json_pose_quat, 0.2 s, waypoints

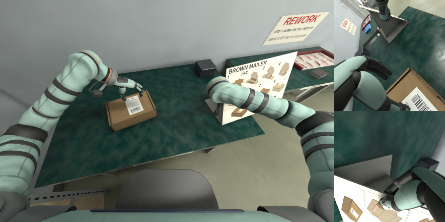R 485 -293 905, -2 -83 -56, 81 32 -50, 0, tips 13 35 105, 16 45 105, 6 45 105. L 472 154 960, 0 0 -100, -38 93 0, 61, tips 13 -3 104, 18 -76 105, 4 -76 105. Base. Head 0 49. Camera 141 0 1345, 55 0 -84, 0 -100 0
{"right": {"position": [0.485, -0.293, 0.905], "rotation": [0.207, 0.403, 0.784, -0.424], "gripper": 0.000, "thumb": [0.013, 0.035, 0.105], "index": [0.016, 0.045, 0.105], "middle": [0.006, 0.045, 0.105]}, "left": {"position": [0.472, 0.154, 0.960], "rotation": [0.000, -0.192, 0.981, 0.001], "gripper": 0.061, "thumb": [0.013, -0.003, 0.104], "index": [0.018, -0.076, 0.105], "middle": [0.004, -0.076, 0.105]}, "base": [0.000, 0.000, 0.000], "head": [0.001, 0.849]}

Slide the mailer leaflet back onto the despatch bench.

{"right": {"position": [0.470, -0.258, 0.905], "rotation": [0.205, 0.404, 0.784, -0.424], "thumb": [0.016, 0.062, 0.091], "index": [0.017, 0.029, 0.097], "middle": [0.004, 0.035, 0.100]}, "left": {"rotation": [0.001, -0.192, 0.981, 0.001]}}
